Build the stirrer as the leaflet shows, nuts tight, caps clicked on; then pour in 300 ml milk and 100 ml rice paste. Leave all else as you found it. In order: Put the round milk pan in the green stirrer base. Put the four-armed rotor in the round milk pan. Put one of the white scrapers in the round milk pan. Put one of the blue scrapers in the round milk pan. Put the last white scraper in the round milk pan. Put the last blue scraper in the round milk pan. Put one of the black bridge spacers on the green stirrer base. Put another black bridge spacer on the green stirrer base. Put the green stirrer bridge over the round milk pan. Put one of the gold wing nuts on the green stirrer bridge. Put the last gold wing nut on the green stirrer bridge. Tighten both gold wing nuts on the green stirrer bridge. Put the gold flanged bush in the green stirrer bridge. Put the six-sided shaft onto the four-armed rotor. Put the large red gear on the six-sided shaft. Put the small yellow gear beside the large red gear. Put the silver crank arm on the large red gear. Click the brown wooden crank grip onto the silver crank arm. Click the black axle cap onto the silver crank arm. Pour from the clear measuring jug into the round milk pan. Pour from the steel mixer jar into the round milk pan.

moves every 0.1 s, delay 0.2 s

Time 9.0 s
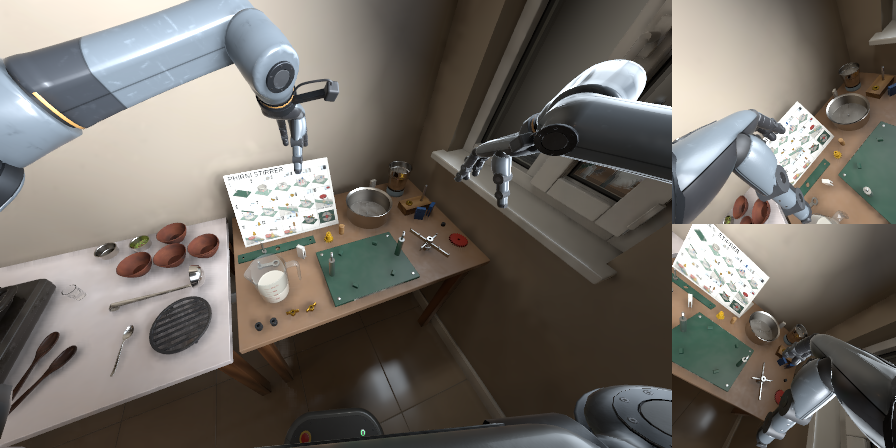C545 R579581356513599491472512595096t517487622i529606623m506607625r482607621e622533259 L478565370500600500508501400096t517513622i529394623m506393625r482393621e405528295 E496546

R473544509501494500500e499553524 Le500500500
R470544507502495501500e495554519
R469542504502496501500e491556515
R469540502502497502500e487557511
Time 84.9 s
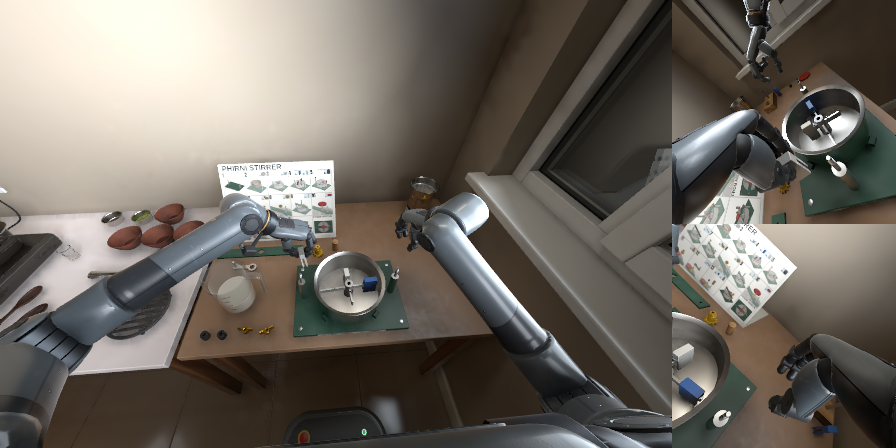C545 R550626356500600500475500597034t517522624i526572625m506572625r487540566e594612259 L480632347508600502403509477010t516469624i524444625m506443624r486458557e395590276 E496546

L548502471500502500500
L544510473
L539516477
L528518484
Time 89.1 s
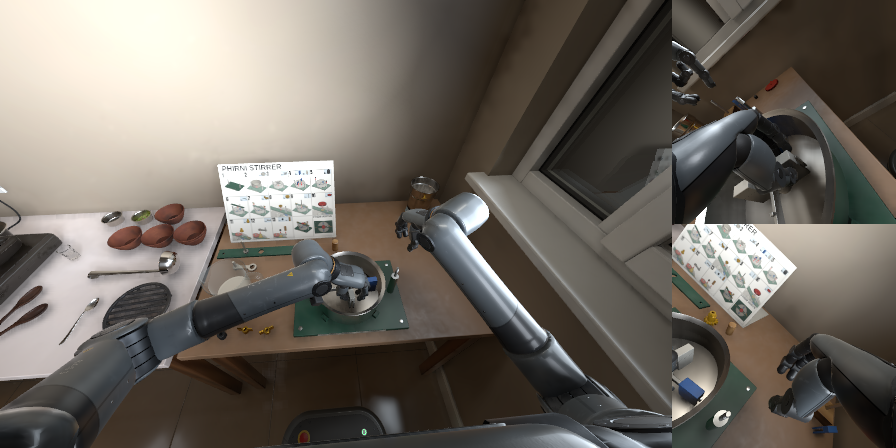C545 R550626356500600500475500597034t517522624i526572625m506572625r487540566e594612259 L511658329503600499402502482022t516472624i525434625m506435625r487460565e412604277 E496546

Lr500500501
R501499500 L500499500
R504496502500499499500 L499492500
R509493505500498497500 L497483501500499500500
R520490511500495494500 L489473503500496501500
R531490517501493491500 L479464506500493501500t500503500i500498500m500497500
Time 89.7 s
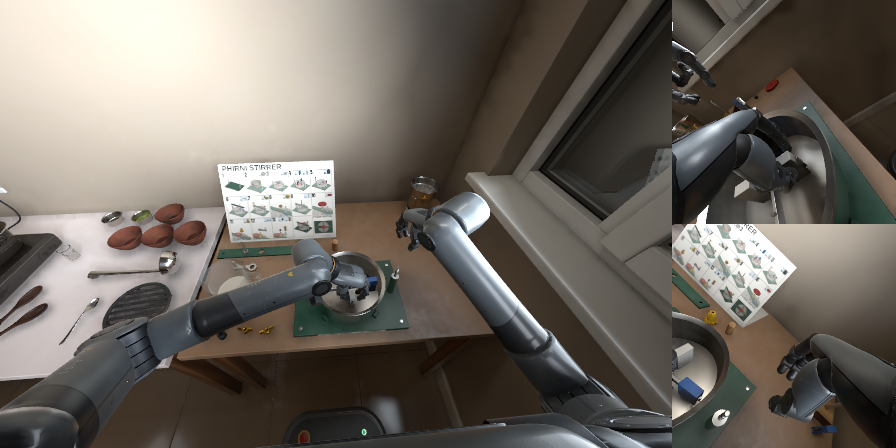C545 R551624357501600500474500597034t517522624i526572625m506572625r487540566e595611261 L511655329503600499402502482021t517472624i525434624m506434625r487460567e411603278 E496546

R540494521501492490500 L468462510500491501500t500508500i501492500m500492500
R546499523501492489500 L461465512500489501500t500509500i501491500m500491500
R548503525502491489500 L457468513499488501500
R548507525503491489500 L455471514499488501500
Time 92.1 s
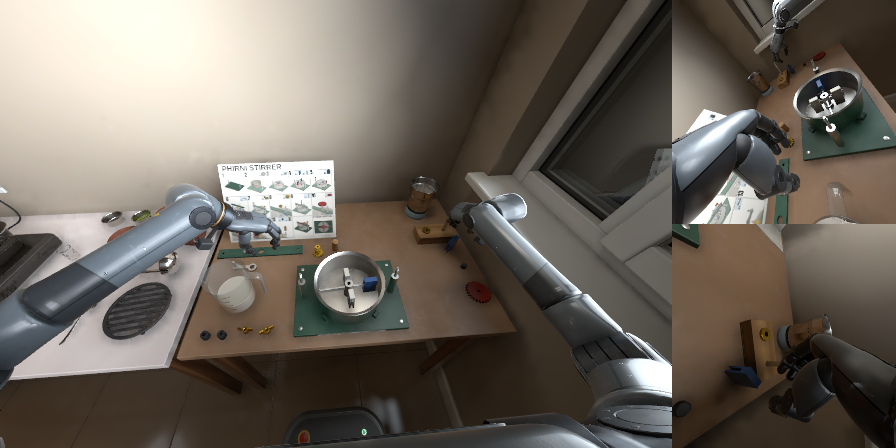C545 R610646387547586522441512580034t517522624i526572625m506572625r487540566e605598270 L448625348500600500413500451040t517481624i526425624m506425625r487460567e382581262 E496546

R499525498
R500517500500500500500
R500510500
hold
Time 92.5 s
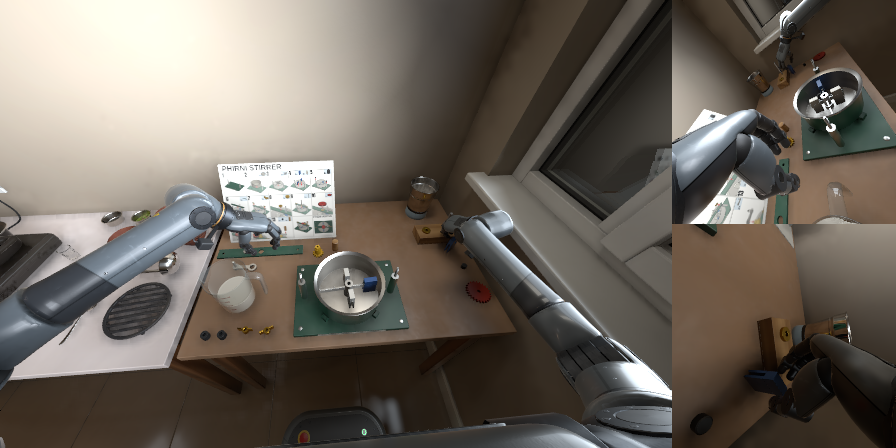C545 R609660386546586521441512580034t517522624i526572625m506572625r487540566e601602270 L448625348500600500413500451040t517481624i526425624m506425625r487460567e382581262 E496546

hold
Rt500505500i500497500m500497500
R500500500t500507500i499494500m500495500
Rm500495500
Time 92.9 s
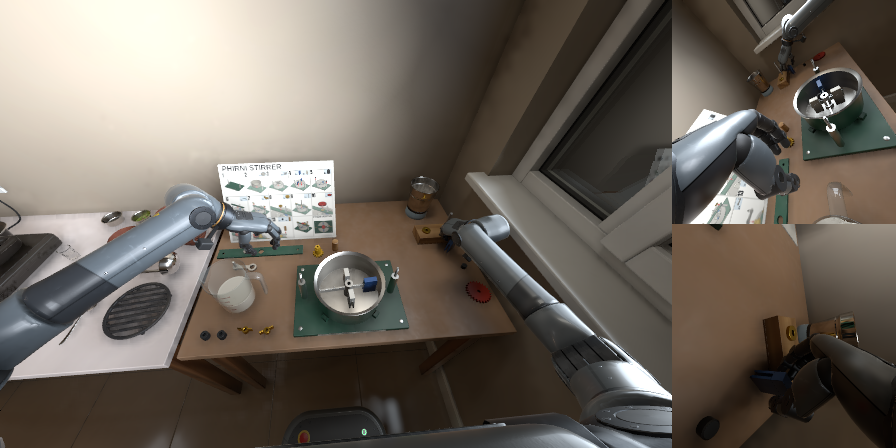C545 R609661386546586521441512580033t517522624i526571625m506572625r487540566e601603270 L448625348500600500413500451040t517481624i526425624m506425625r487460567e382581262 E496546

Rt500505500i499494500m500495500
Rt500504500i499494500m500495500
Rt500504500i499494500m500495500
Rt500504500i499494500m500495500
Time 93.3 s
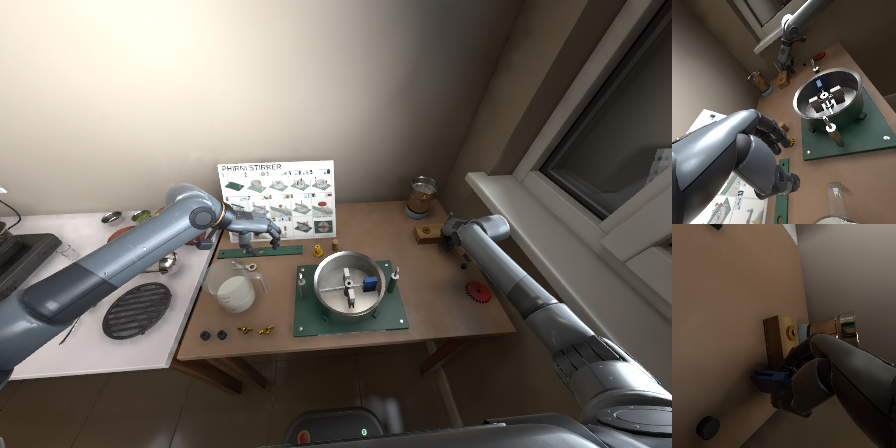C545 R609662386546586521441512580019t517530624i525564625m506565625r487540566e601603270 L448625348500600500413500451040t517481624i526425624m506425625r487460567e382581262 E496546

Rt500505500i499493500m500495500
Rt500500499i500499500m500495500
Ri500500499m500497500
Rt501510497i499494497m500497498
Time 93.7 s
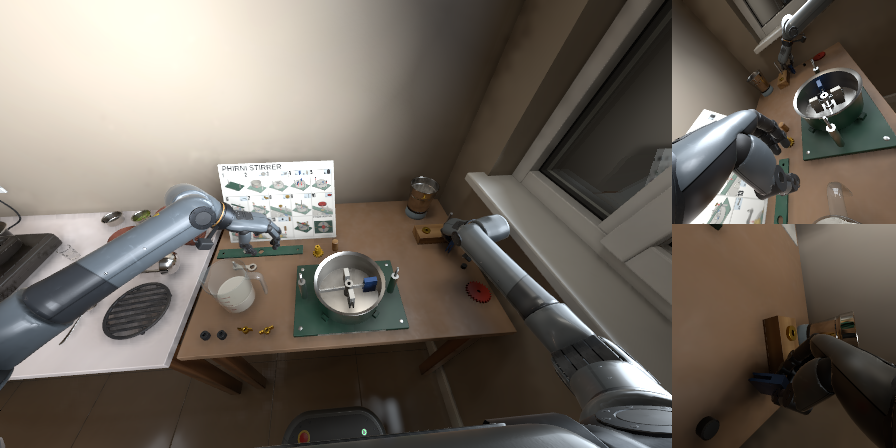C545 R609661386546586521441512580013t516531624i525560626m506560625r487540566e601603270 L448625348500600500413500451040t517481624i526425624m506425625r487460567e382581262 E496546

Rt502517496i499490497m500496497r500500497
Rt502522493i499488496m500493496
Ri499488496r500500497
Rt502519494m500492496r500500497
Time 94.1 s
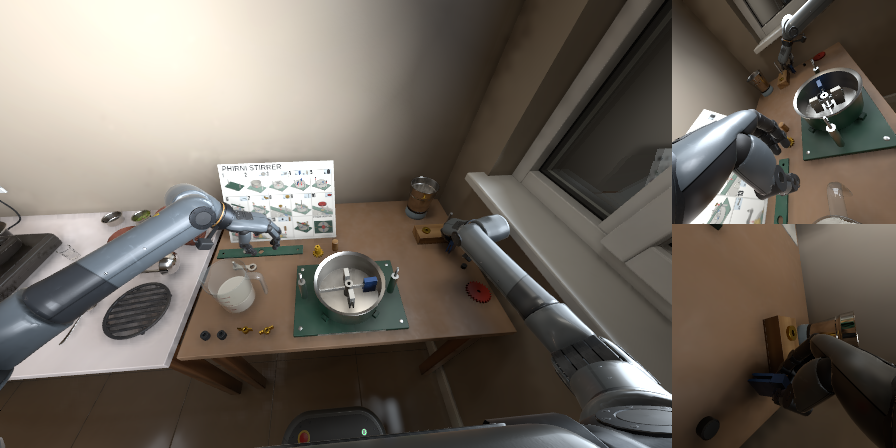C545 R609661386546586521441512580010t516533623i525559625m506560624r487540564e601603270 L448625348500600500413500451040t517481624i526425624m506425625r487460567e382581262 E496546

Ri499487496r500500497
Rr500500497
R500499500 L499499499
R499495499500499500500t503519494r500501497 L496499495
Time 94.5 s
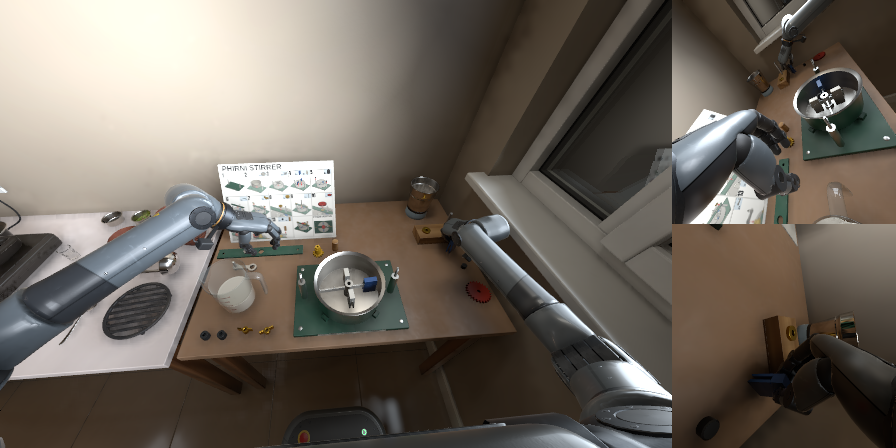C545 R609661386546586521441512580010t516533623i525559625m506560624r487540561e601603270 L448625348500600500413500451040t517481624i526425624m506425625r487460567e382581262 E496546

R497489499500498500500 L491498489
R490480496500494500500 L482496479
R482471493500489500500r500501498 L474495470e482477467
R472466489501485501500 L468493463e480468458
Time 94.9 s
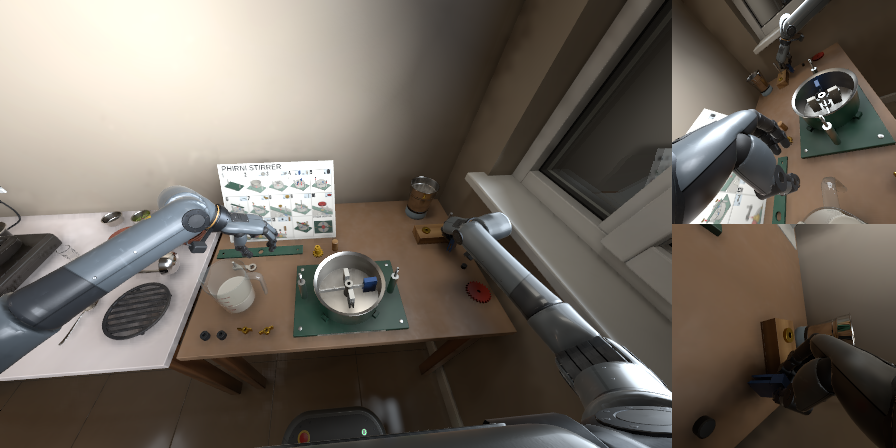C545 R608658385545586522439512578010t516533624i525559625m506560624r487541558e602602269 L445625345500600500413500451040t517481624i526425624m506425625r487460567e380580259 E496546

R464467488501483501500 L465493460e483463454
R462474487500483501500 L468494462
R464479489500485501500 L472495467e494453466
R466483490500486501500e503496499 L475495471e498457469
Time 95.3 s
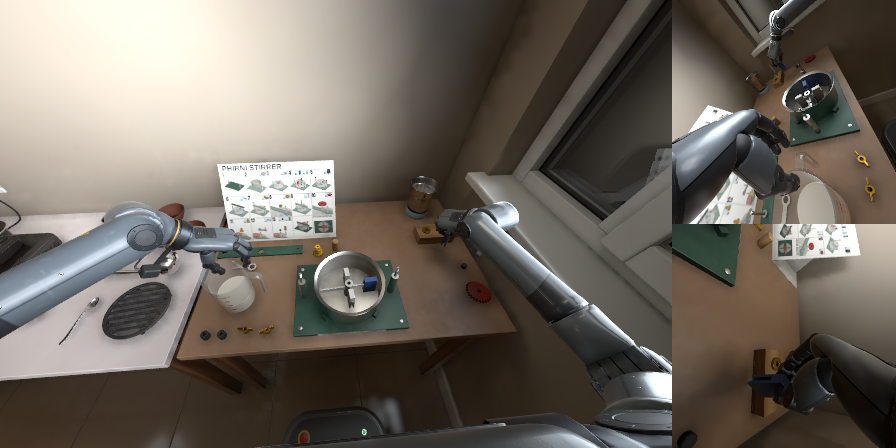C545 R595645382539586533423511562010t516533624i525559625m506560624r486542556e608598266 L431622329500600500413501451040t517481624i526425624m506425625r487460567e372567242 E496546

R467485490500486501500e503496499 L478495472e501485467
R467486490500487502500 L478495472e503514461
R466485489500487501500 L474495471e506526458
R459483487500485501500 L468494466e511526454
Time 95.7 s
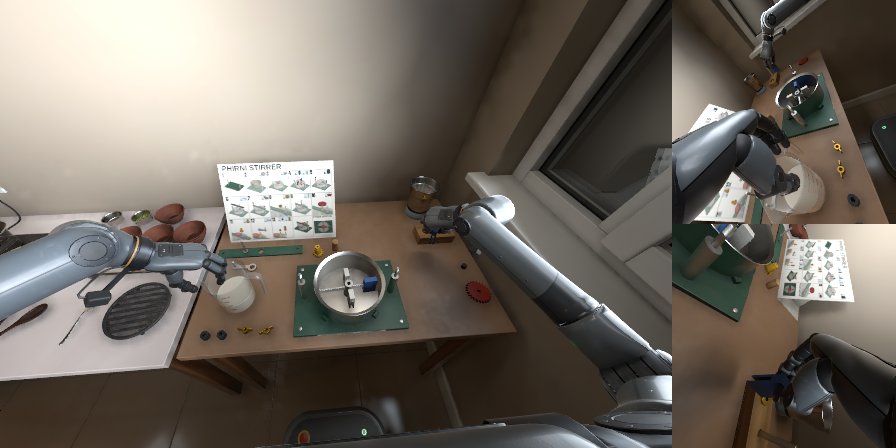C545 R578637376529586541410509543010t516533624i525559625m506560624r486542556e610595263 L420619315500600500413501451040t517481624i526425624m506425625r487460567e371555222 E496546

R453482486500483501500 L464493462e515522452
R450481485500485501500 L465493462e517517456
R450482484500489501500 L470495467e516513465
R449482485500493501500 L478497477e511506477
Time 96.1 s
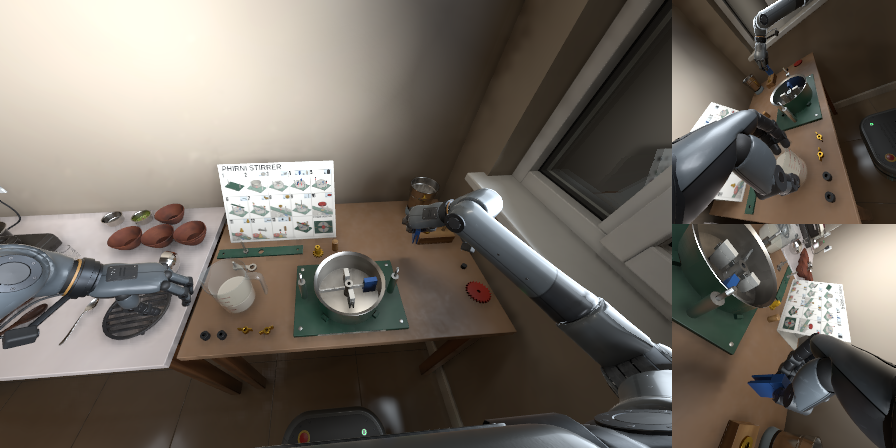C545 R561630372519586547403509524010t516533624i525559625m506560624r486542556e611594265 L408617301501600500413501451040t517481624i526425624m506425625r487460567e376563207 E496546

R448483486 L486498486499500501500e507504487
R448484486 L493499494e503502494
R449484486t504519494r500501500
R453485487
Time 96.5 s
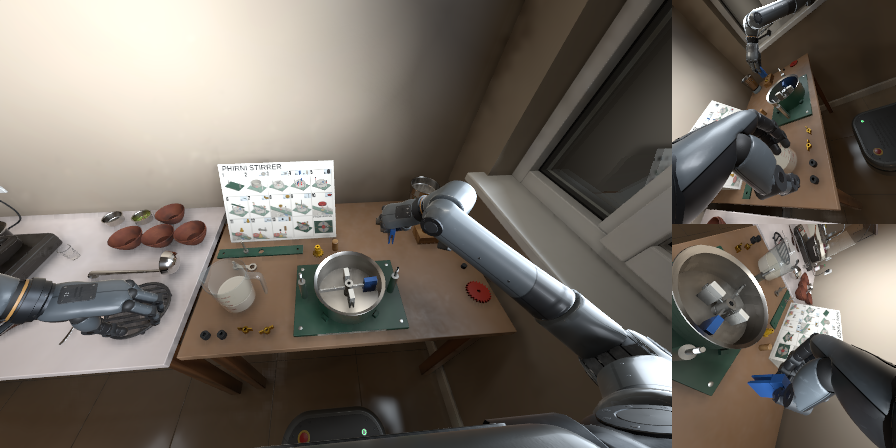C545 R538623365514586548402508515010t516533624i525559625m506560624r486542556e607596270 L400615292500600500413500451040t517481624i526425624m506425625r487460567e381567196 E496546

R459487488500499501500
R470491491
R482494495
hold
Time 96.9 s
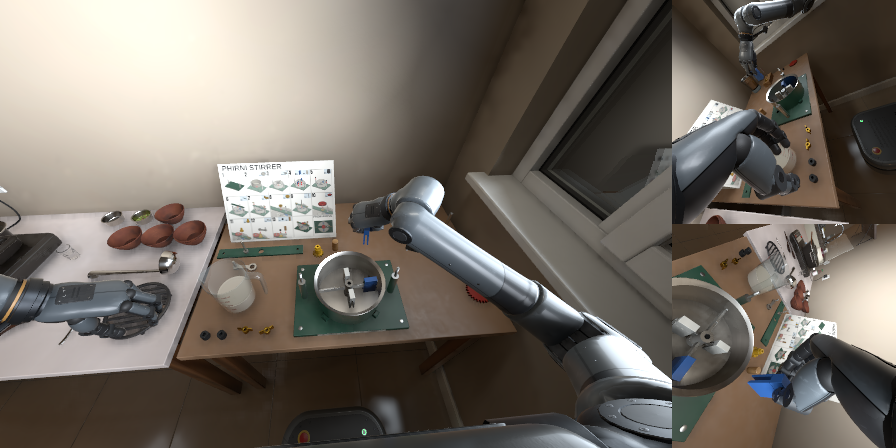C545 R518616359514587548401507515010t517533624i525559626m506559624r486543556e598599279 L400615292500600499413500451040t517481624i526425624m506425625r487460567e382567196 E496546

R498499499
hold
R500500500
hold
R501496500e498497500 L500496500e501497499
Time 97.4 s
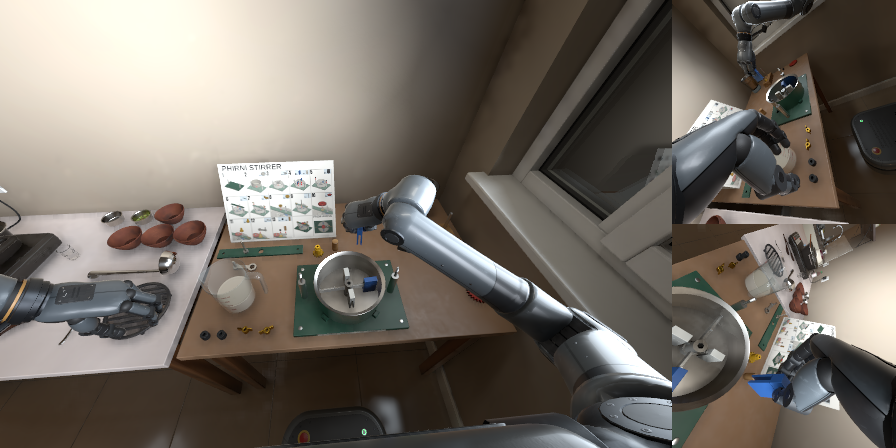C545 R516616359514587548401507515010t517533624i525559626m506559624r486543556e597599280 L399615292500600499413500451040t517481624i526425624m506425625r487460567e381567196 E496546

R501490500e498491500 L500490500e501491499
R500483500e499484500 L500484499e500483499
R500478500e500480501 L500478499e500480499
R500474500e500478503 L501474500e500480500
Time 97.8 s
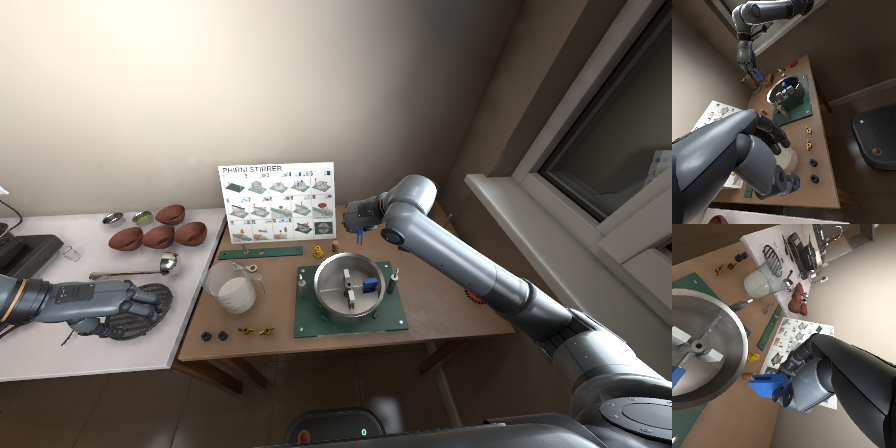C545 R516616359514587548401507515010t517533624i525559626m506559624r486543556e597601280 L399615292500600499413500451040t517481624i526425624m506425625r487460567e382568195 E496546

R500476500e500479502 L501476500e500481500
R500479500e500480501 L500479500e500480500
R500482499e500481500 L499482500e500481500
R500482499e500481499 L499483500e500481500
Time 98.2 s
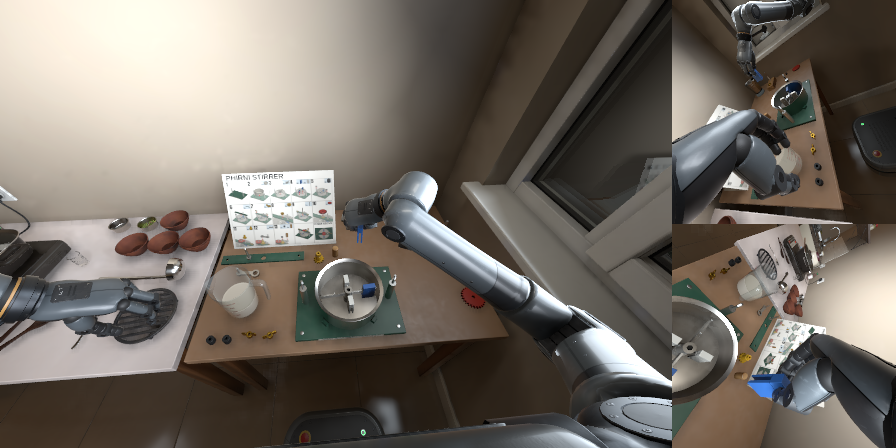C545 R516614359513587548401507515010t517533624i525559626m506559624r486543556e597600281 L400613292500600500413500451040t517481624i526425624m506425625r487460567e381568195 E496546

R500482500e499480499 L500481500e500480500
R500479500e499479500 L500478500e500479500
R500478500e500479501 L501478500e500479500
R500479500e500480501 L501480500e500480500
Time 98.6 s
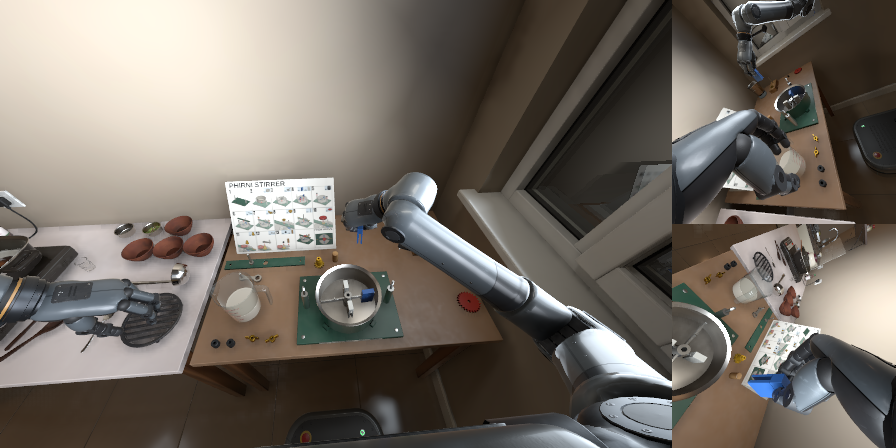C545 R516614359514587548401507515010t517533624i525559626m506559624r486543556e597601281 L399614292500600499413500451040t517481624i526425624m506425625r487460567e382569196 E496546

R501482500e500481500 L500482500e500481500
R501482500e500481500 L499482500e500481500
R500481500e500481500 L500481500e500481500
R500480500e499480500 L500481500e500481500
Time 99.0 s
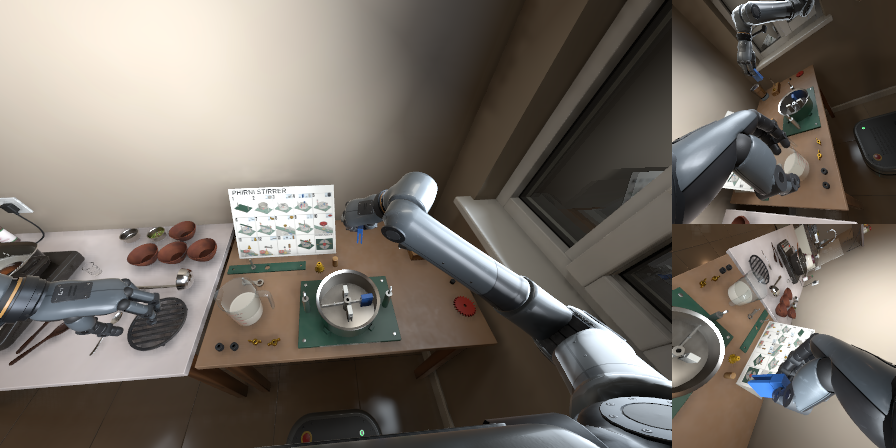C545 R516614359514587548401507515010t517533624i525559626m506559624r486543556e597600281 L400613292500600499413500451040t517481624i526425624m506425625r487460567e381568196 E496546

R500483499e499481499 L500484500e500480499
R500490499e500485498 L500489500e500483499
R500496500e500493499 Le500491499
hold
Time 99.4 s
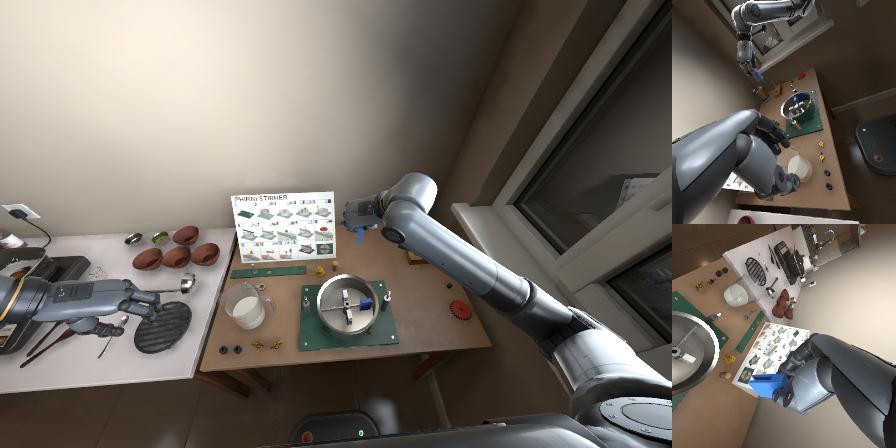C545 R516616359513587548401507515010t517533624i525559626m506559624r486543556e597600280 L399615292500600500413500451040t517481624i526425624m506425625r487460567e381567196 E496546

hold
hold
hold
B501500499
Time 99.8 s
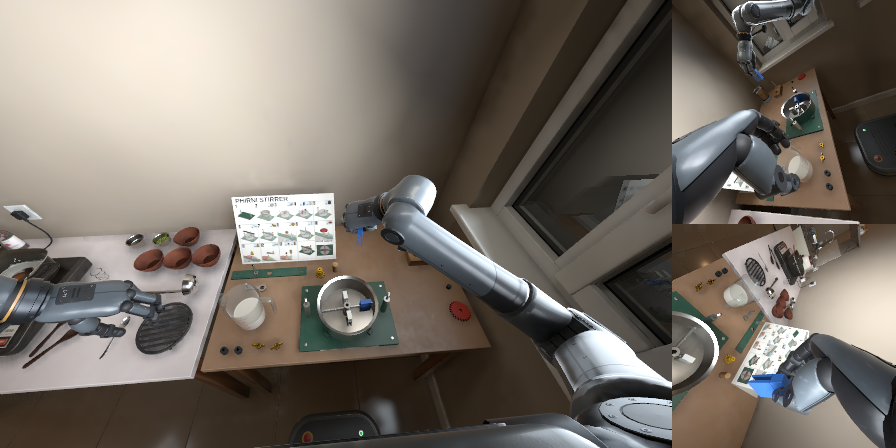C545 R516616359513587548401507515010t517533624i525559626m506559624r486543556e597600280 L400615292500600500413500451040t517481624i526425624m506425625r487460567e381567195 E496546

B507500494
R500500500 B517500485
B529499473
R501503506499501500500 L501501506 B540499463
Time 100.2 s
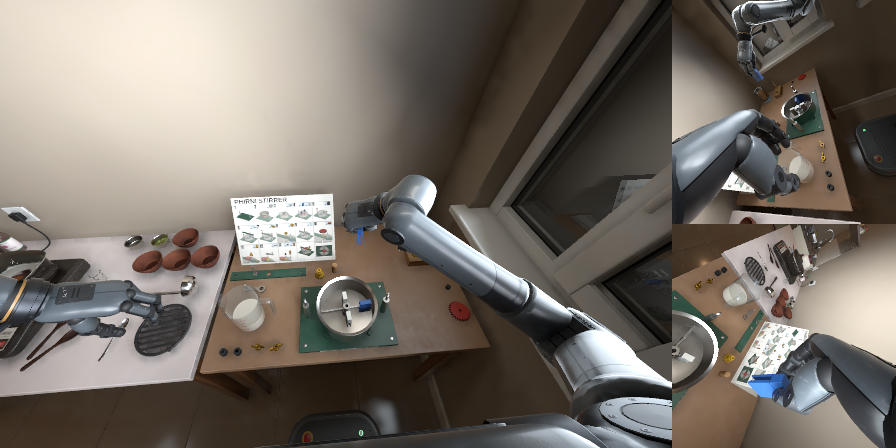C545 R516615360514586549401507515010t517533624i525559626m506559624r486543556e597600282 L400615293500600500413500451040t517481624i526425624m506425625r487460567e381567198 E496546

B550498455
R502502505 B557497450
B562497444
R502500500 L502499501 B564497444
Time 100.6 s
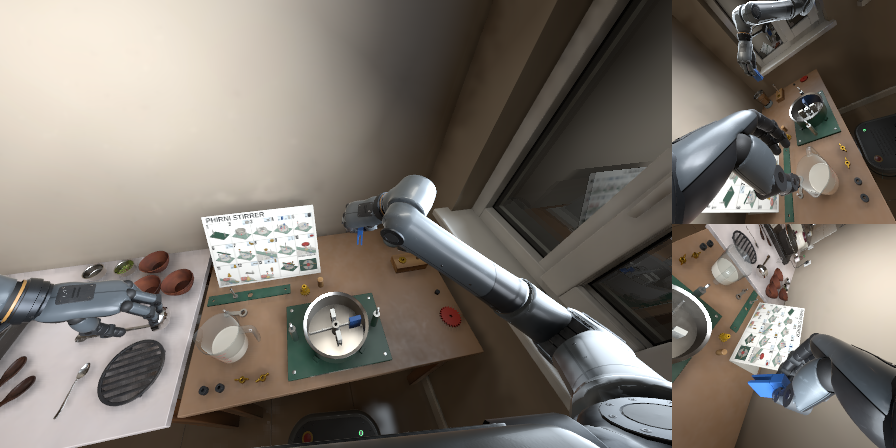C545 R517616359514587548402507516010t517533624i525559626m506559624r486543556e597600280 L400615292500600500413500451040t517481624i526425624m506425625r487460567e382567196 E496546

B566497444
B564496443
B560497447
B554497454
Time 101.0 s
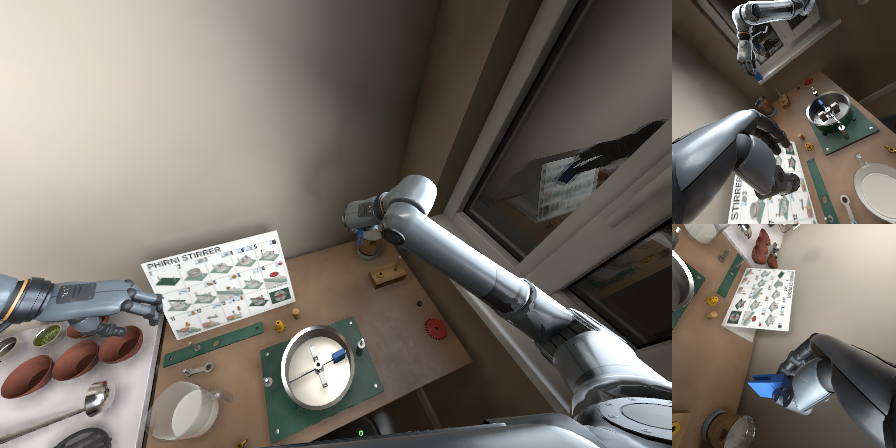C545 R517616359514587548402507516010t517533624i525559626m506559624r486543556e597600280 L400615292500600499413500451040t517481624i526425624m506425625r487460567e382567196 E496546

L501499497 B546498463
B536499470
B525499480
R499497495 B514499488
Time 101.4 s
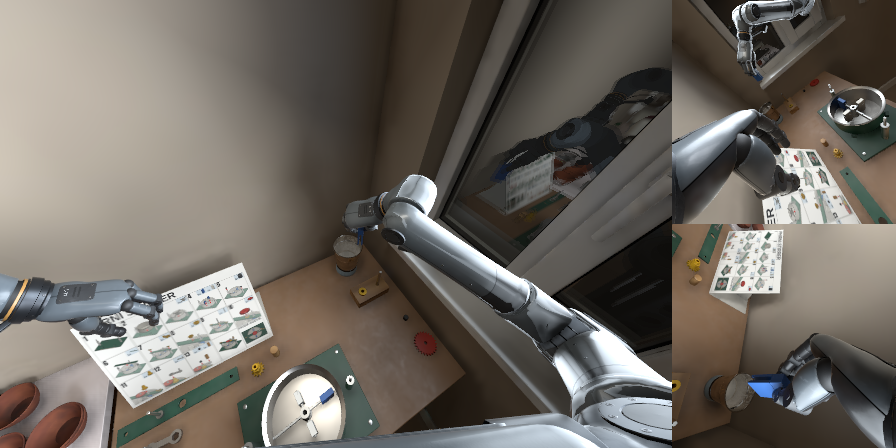C545 R516616358514587547401507516010t517533624i525559626m506559624r486543556e597600278 L400615292500600499413499451040t517481624i526425624m506425625r487460567e381567194 E496546

R498498496 L499499495 B504500499
B500500510
B499500519
B499500529
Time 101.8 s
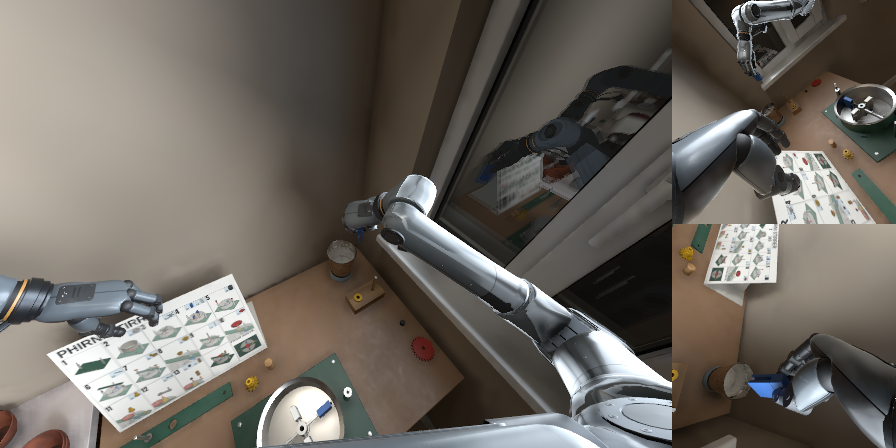C545 R516616359514587547401507516010t517533624i525559626m506559624r486543556e597600279 L400615292500600499413499451040t517481624i526425624m506425625r487460567e381567195 E496546

R499500501i499487495m500493498 L499500501 B500500538
R499500501500499500500 B500500547
R498500501 L499500500 B500500554
L499500498 B500500562
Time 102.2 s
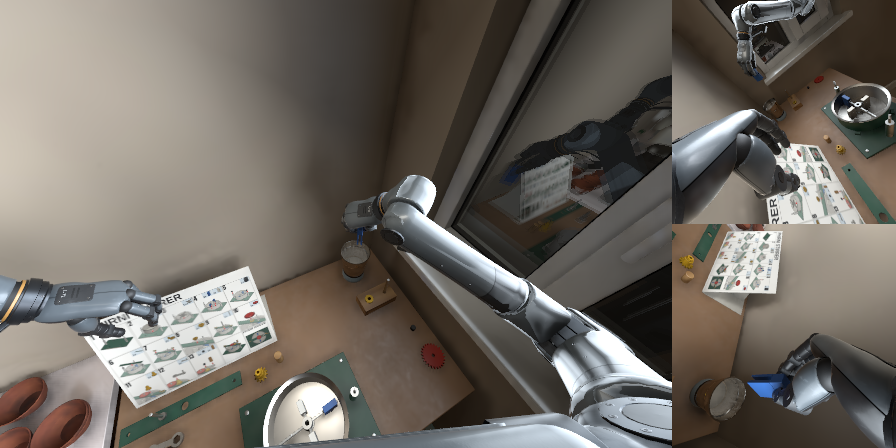C545 R516616359514587548401507515010t517533624i525559625m506560625r486543556e598600278 L399615292500600499413500451040t517481624i526425624m506425625r487460567e381567197 E496546

B500500568
B500500573
B500500577
R500500500 L500500500 B500500580
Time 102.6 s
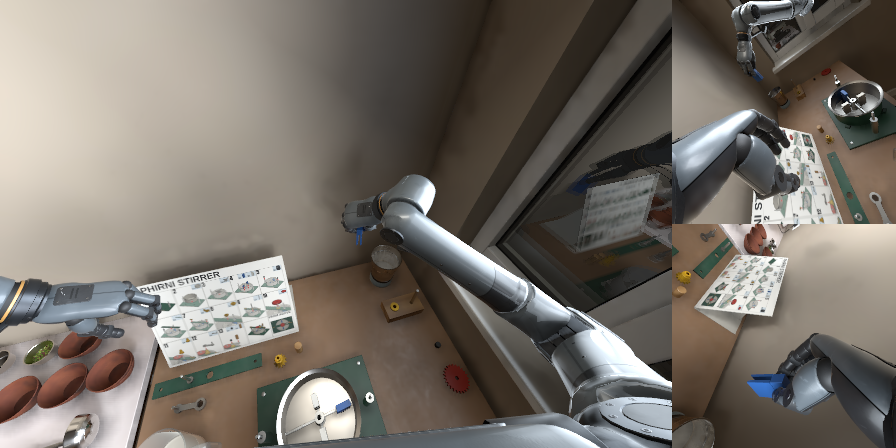C545 R516616359513587548401507515010t516533624i525559625m506559625r486543556e597600281 L399615292500600499413500451040t517481624i526425624m506425625r487460567e382567195 E496546

B500500582
B500500582
B500500581
B500500579
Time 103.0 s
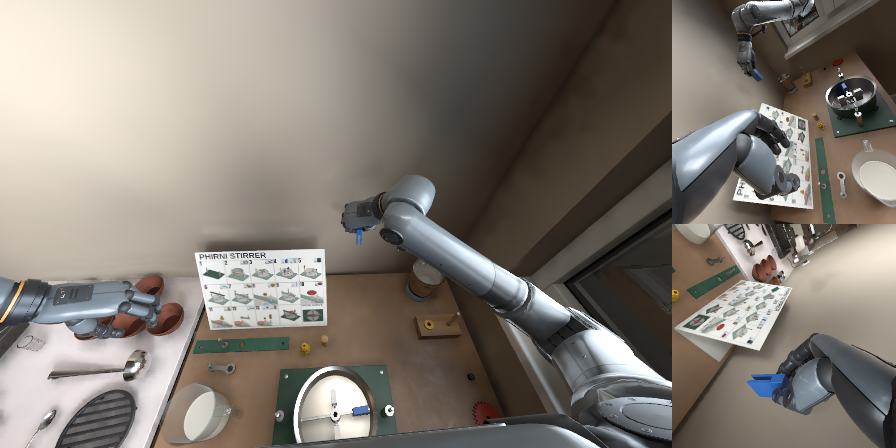C545 R516616359513587548401507515010t516533624i525559625m506559625r486543556e598600277 L399615291500600499413500451040t517481624i526425624m506425625r487460567e381567199 E496546

B500500576
B500500571
B500500565
B500500558
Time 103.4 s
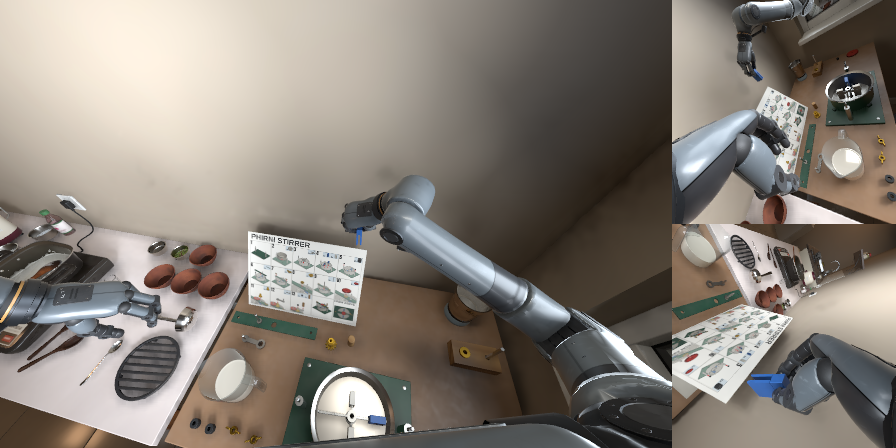C545 R516616359513587548401507515010t516533624i525559625m506559625r486543556e597600280 L399615292500600499413500451040t517481624i526425624m506425625r487460567e382567195 E496546

L501500500 B500500550
B500499542
R502500500m500492496 B500499533
L501499501 B500499524
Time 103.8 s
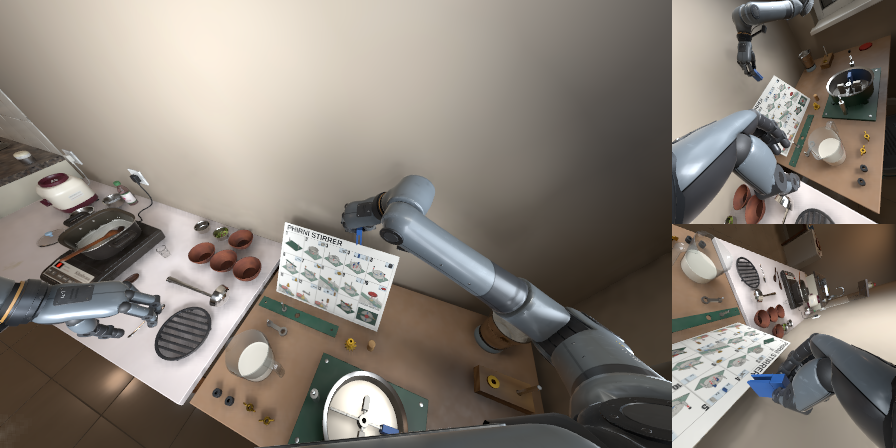C545 R516616359514587548401507515010t516533624i525559625m506559625r486543556e598600279 L399615292500600500413500451040t517481624i526425624m506425625r487460567e382567197 E496546

B500499514
R502500500 L501500501
hold
hold
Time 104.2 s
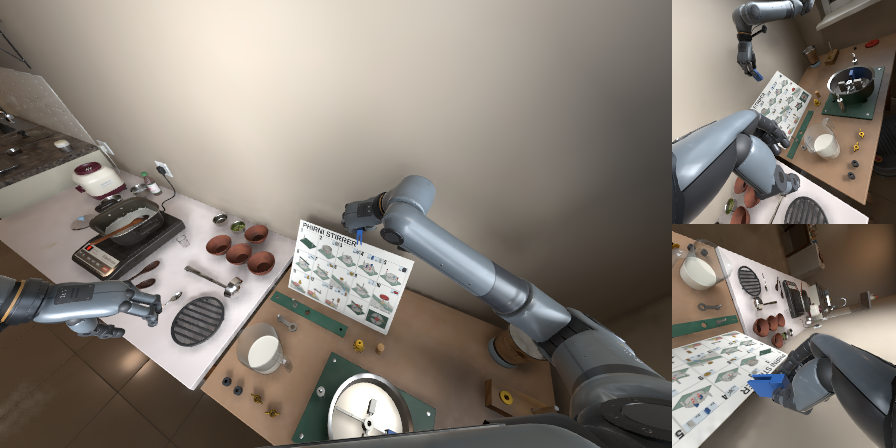C545 R516616359514587548401507515010t517533624i525558625m506559625r486543556e597600280 L400615292500600500413500451040t517481624i526425624m506425625r487460567e382567195 E496546

hold
hold
hold
R493504495500497500500 B500500500
R484509490500493500500
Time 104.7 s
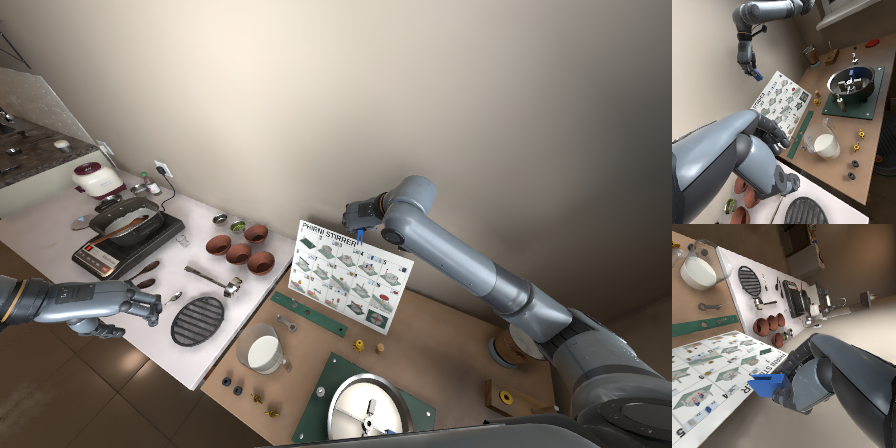C545 R516616359513587548401507515010t517533624i525558625m506559625r486543556e597600280 L399615292500600499413500451040t517481624i526425624m506425625r487460567e381567195 E496546

R475515481500487501500
R469521472500483501500
R469525463500481501500
R473526459500481502500
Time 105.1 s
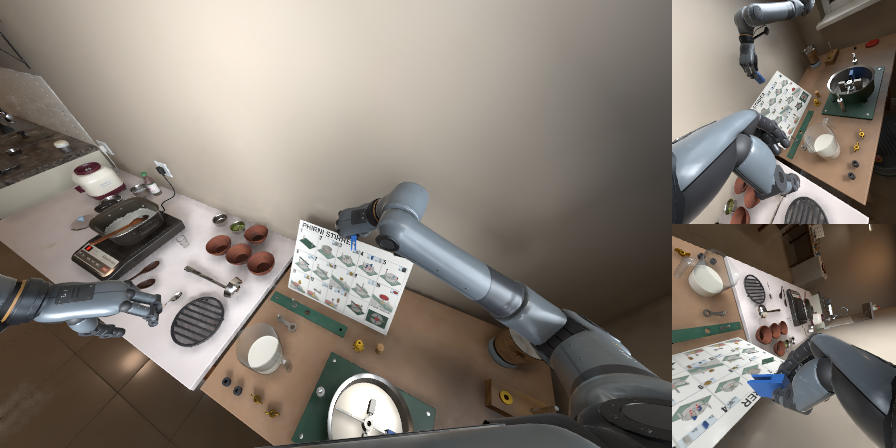C545 R510619355508587549400507504010t517533624i525558625m506559625r486543556e596601280 L399615292500600499413500451040t517481624i526425624m506425625r487460567e381567195 E496546

R479526456500481502500
R484526453500480501500
R489525452499480501500
R493525452499480501500e510501482
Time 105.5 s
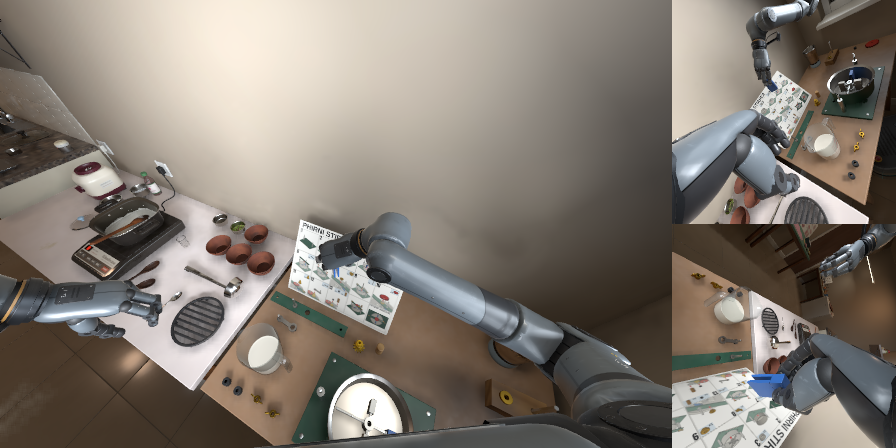C545 R498631337492587549403505476010t517533624i525558625m506559625r486543556e597604275 L400615292500600499413500451040t517481624i526425624m506425625r487460567e382567196 E496546

R497524451499481501500
R500524450499481501500
R503524450499480501500
R506524451499480501500
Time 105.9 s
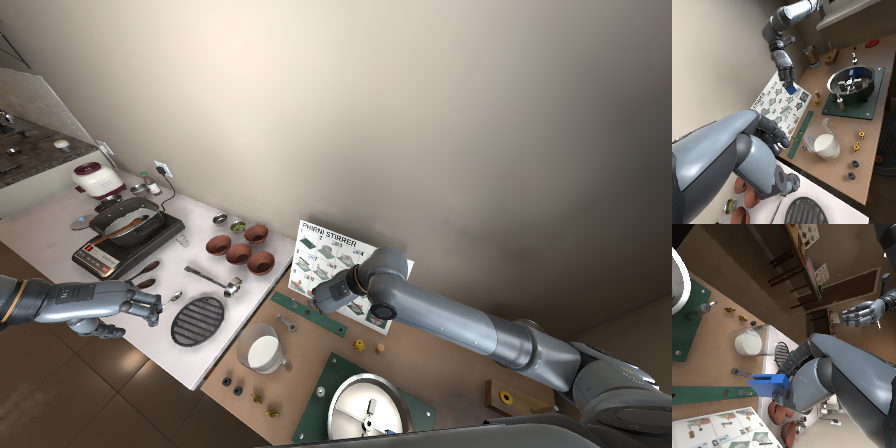C545 R494642316477587544414504449010t517533624i525558625m506559625r486543556e601604267 L399615292500600499413500451040t517481624i526425624m506425625r487460567e381567195 E496546

R509524451498481501500
R511524452498481501500
R513524452499480501500
R514525453499480500500e508495491
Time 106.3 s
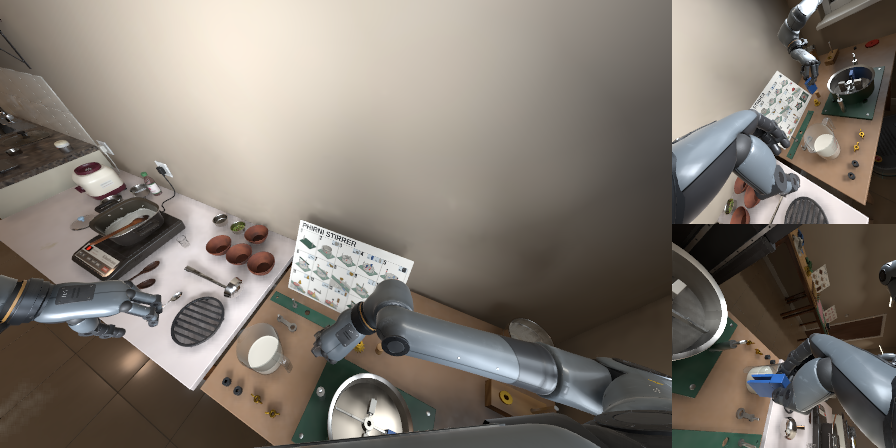C545 R495652294464587535433502426010t517533624i525558625m506559625r486543556e607601262 L399615292500600499413500451040t517481624i526425624m506425625r487460567e381567196 E496546

R515528456499481500500e505498492
R515529461498482500500e503499495
R512524472499486500500
R508518483499490500500
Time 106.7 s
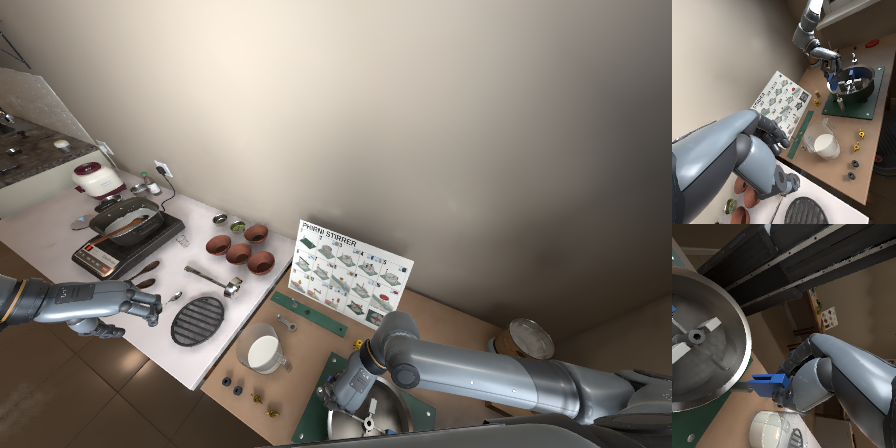C545 R501663273455587521457500410010t517533624i525558625m506559625r486543556e611598258 L399615292500600499413500451040t517481624i526425624m506425625r487460567e381567196 E496546

R503509492
R501503498
hold
hold
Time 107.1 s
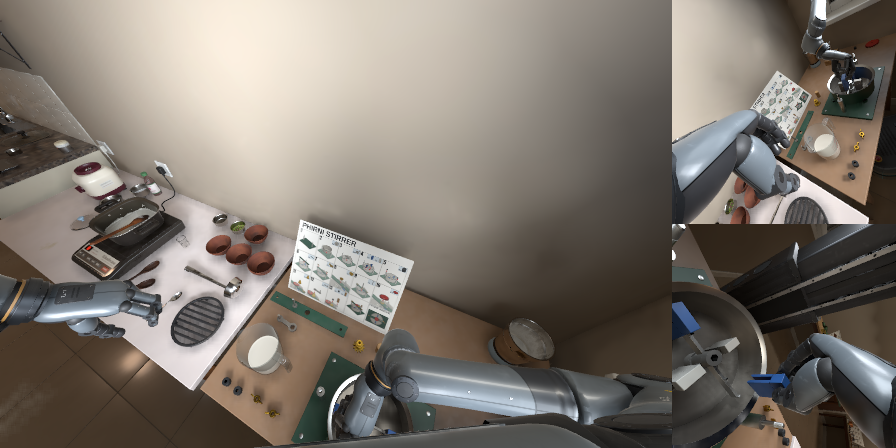C545 R505671264452587513472498404010t517533624i525558625m506559625r486543556e610598257 L399615292500600499413500451040t517481624i526425624m506425625r487460567e381567195 E496546

hold
R500502501
R500505501501501499500
R501510501501503499500
R502514501501504499500
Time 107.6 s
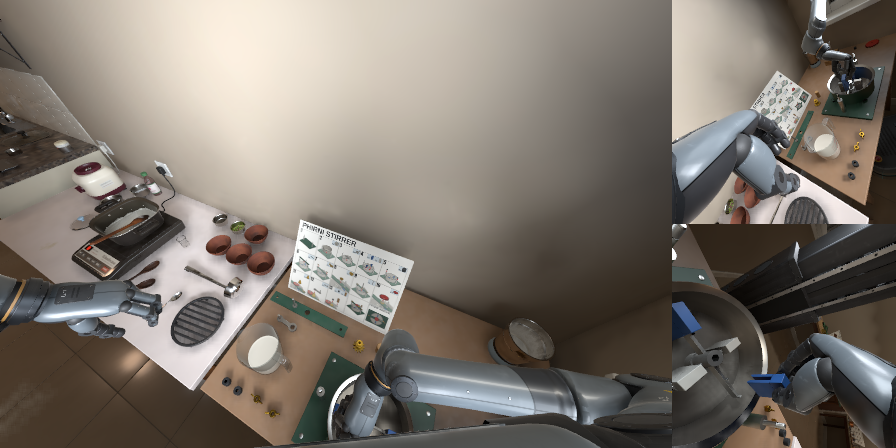C545 R505672264453587514471499404010t517533624i525558625m506559625r486543556e610599257 L399615292500600499413500451040t517481624i526425624m506425625r487460567e381567195 E496546

R503516502502505499500
R503516502502505499500
R502512501501504499500
R501507500501502499500
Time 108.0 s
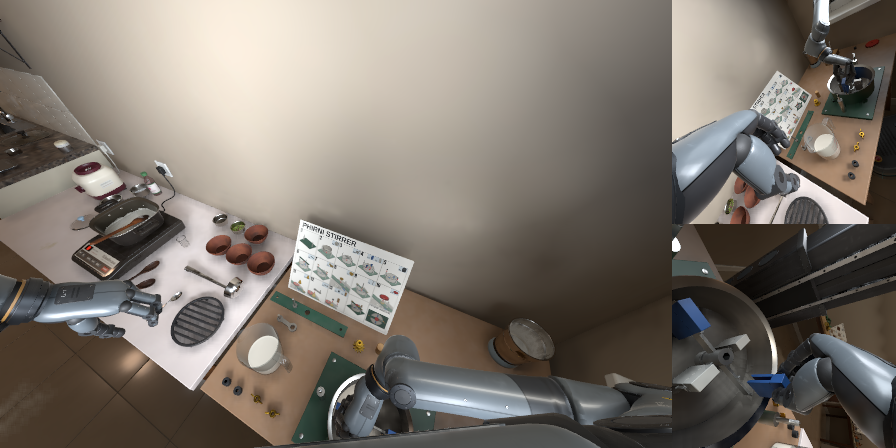C545 R506678265455587518465501406010t517533624i525558625m506559625r486543556e610600255 L399615292500600499413500451040t517481624i526425624m506425625r487460567e381567196 E496546

R500503501
hold
hold
hold
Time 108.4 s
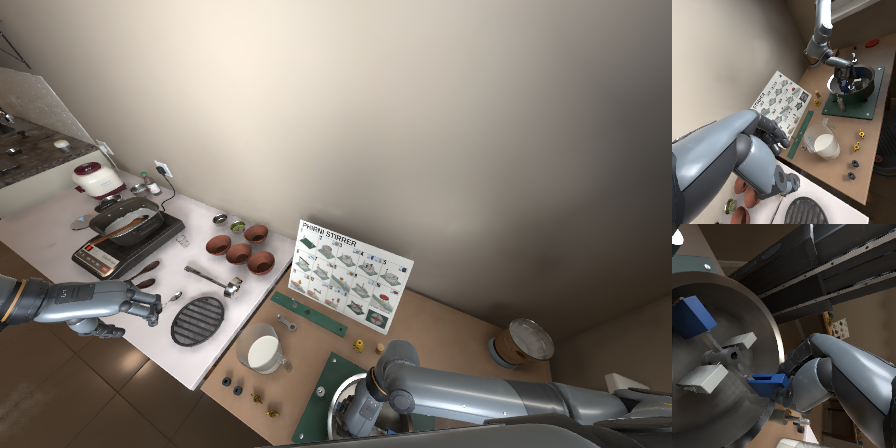C545 R506681265456588520463503407010t517533624i525558625m506559625r486543556e609601254 L399615292500600499413500451040t517481624i526425624m506425625r487460567e381567196 E496546

hold
R500500499
R500501499500501500500
R500504499
R500506500
R500507500
R501507500
